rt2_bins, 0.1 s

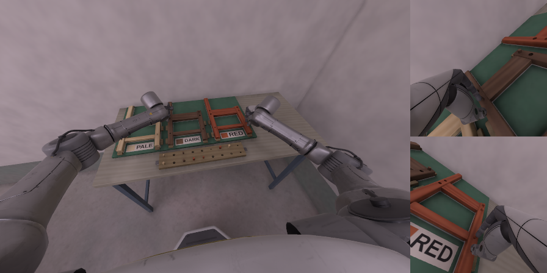R 684 -377 54, 2 0 -100, 100 -9 2, 9, tips 16 32 134, 16 68 136, 7 47 80, -11 43 71. L 808 103 53, 2 -1 -100, -98 17 -2, 9, tips 16 -32 134, 17 -67 135, 7 -47 80, -11 -43 71. Base. Camera 127 -14 639, 64 -11 -76, -17 -98 0

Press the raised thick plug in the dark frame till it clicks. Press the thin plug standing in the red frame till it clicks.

0 126 133 134 126 127 135 230 128 128 128 128 128 128 128 128 128 128 128 128 124 125 134 130 126 124 227 128 128 128 128 128 128 128 128 128 128 128 128 128 128 128
